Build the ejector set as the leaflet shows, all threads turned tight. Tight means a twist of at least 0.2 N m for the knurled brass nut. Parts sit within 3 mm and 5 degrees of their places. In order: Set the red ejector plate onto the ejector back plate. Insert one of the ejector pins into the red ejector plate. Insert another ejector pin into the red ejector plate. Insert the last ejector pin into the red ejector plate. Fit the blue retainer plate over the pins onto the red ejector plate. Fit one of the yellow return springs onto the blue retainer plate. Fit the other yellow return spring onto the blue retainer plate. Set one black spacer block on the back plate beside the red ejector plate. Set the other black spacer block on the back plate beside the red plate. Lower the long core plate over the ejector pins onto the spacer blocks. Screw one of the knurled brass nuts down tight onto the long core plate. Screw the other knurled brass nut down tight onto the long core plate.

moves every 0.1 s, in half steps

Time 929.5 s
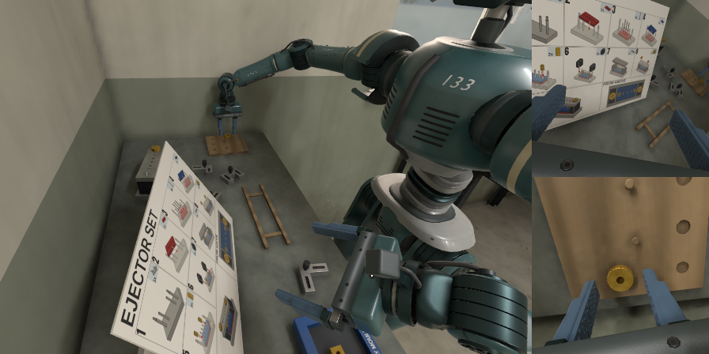C536 R470637514501600499407500464044e537550503 L517585313428540557550473582110e622599278

R500522500
R499520502
R500514500
R500504500
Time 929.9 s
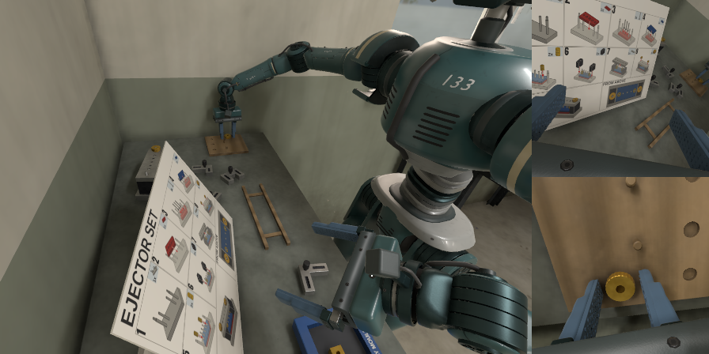C536 R470641514501600499407500464040e535552502 L517585313428540557550473582110e622599278

hold
R500498500500500500460
R500500500
hold
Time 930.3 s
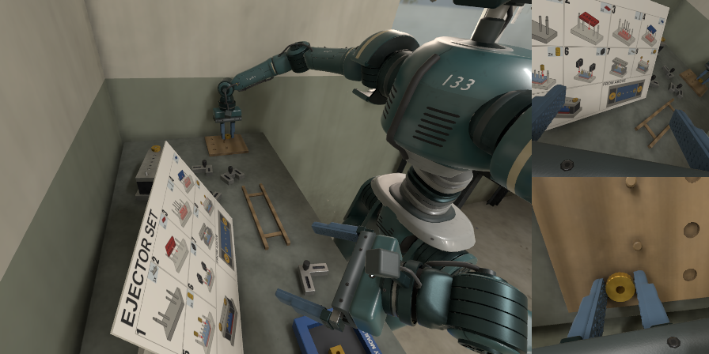C536 R470641514501600499407500464027e535552502 L517585313428540557550473582110e622599278

hold
hold
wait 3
R500488500
R500472497
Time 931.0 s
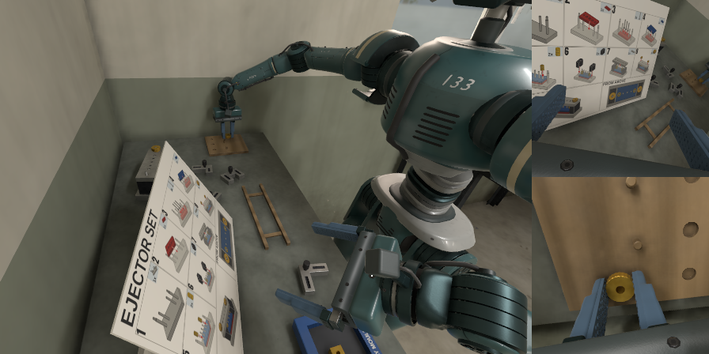C536 R470639514501600499407500464026e536552502 L517585313428540557550473582110e622599278

R495450487500494500500
R488438472500486500500
R476440447500478500500
R465450424500472500500
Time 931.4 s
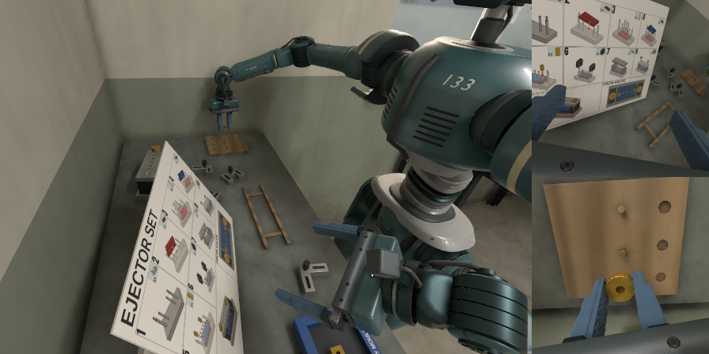C536 R467629508501600499411500455026e537548504 L517585313428540557550473582110e622599278

R458460410500470500500
R458468407500472500500e457492470
R458474407500474500500
R459476405500474500500
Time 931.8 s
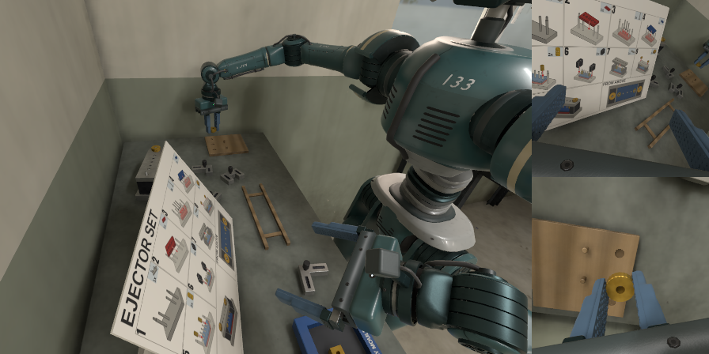C536 R457621486501600499423500436026e530546498 L517585313428540557550473582110e622599278

R459476405500474500500
R460476404499476502500
R462474405499476502500
R466472408500476500500
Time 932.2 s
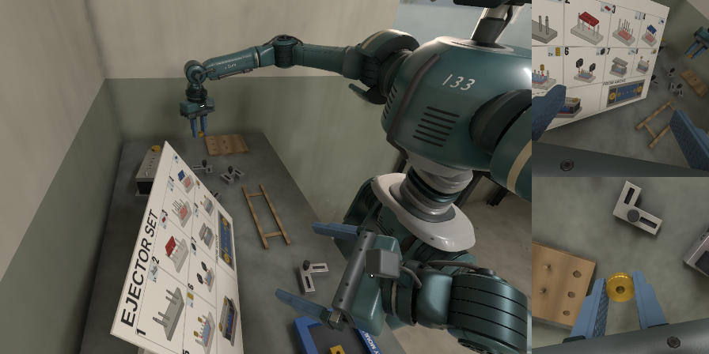C536 R449616466501600499436500423026e520546489 L517585313428540557550473582110e622599278

R475474424500480500500
R485482445500486500500
R492490473499492502500
R497496491
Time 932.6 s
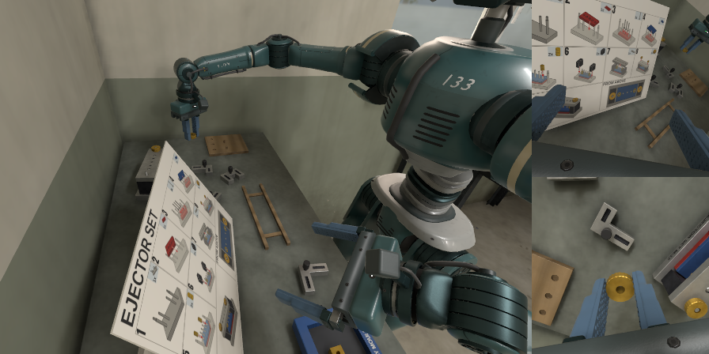C536 R446613456500600499444499417026e515545482 L517585313428540557550473582110e622599278

R500498500500500500500
hold
R500500500
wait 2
B503500505
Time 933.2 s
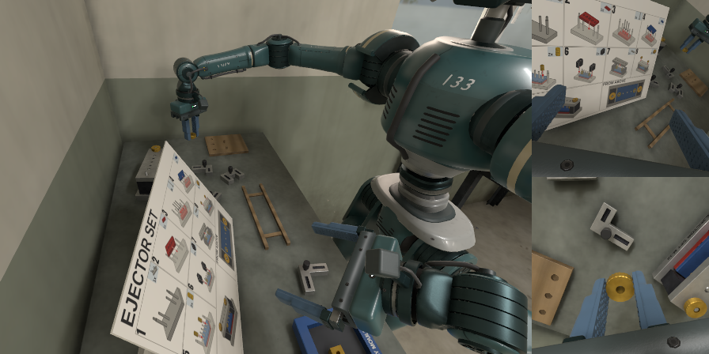C536 R446613456501600499444499417026e515545482 L517585313428540557550473582110e622599278

B511499519
B521499537
B527499550
B528499552
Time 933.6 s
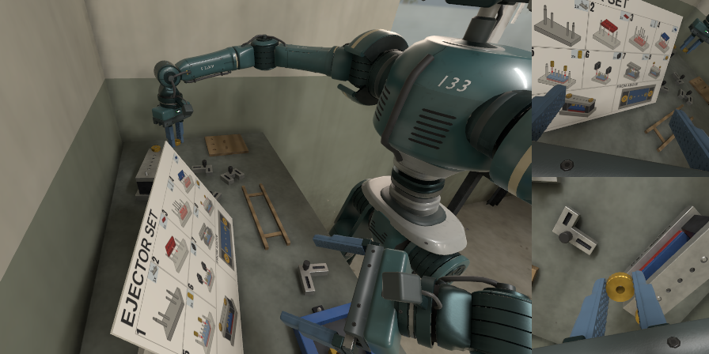C536 R433613439501600499451499413026e500545471 L517585303423540550542473587110e625599278

B523498542
B513499524
hold
hold
